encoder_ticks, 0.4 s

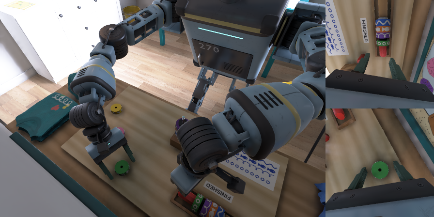R joints 117 16 -101 48 -60 59 -52, 697 -82 840, 12 48 -87, 97 -26 -1, 76. L joints 135 15 -114 58 113 -82 113, 647 148 924, -2 0 -100, 96 -26 -1, 56. Torso joints 365. Base. Camera 818 192 1416, -53 -39 -75, -55 84 -4
3383,2231,897,2597,1361,2723,1461,76,3579,2224,755,2708,3335,1115,3329,56,365,0,0,2048

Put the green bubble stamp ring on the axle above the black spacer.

3376,2229,897,2593,1359,2718,1458,76,3579,2224,755,2708,3335,1115,3329,56,365,0,0,2048
